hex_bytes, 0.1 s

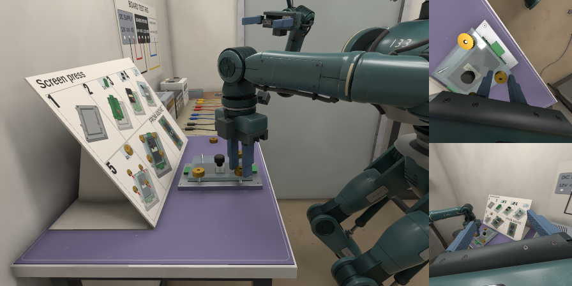R 136 -39 840, -78 7 -62, -62 -13 77, 110. L 44 254 493, 1 100 1, 56 0 -83, 33. Base. Camera 304, -2 37 93, 100 4 0

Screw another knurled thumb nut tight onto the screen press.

8008008008008008000007FF8007FC802802531B42800800800
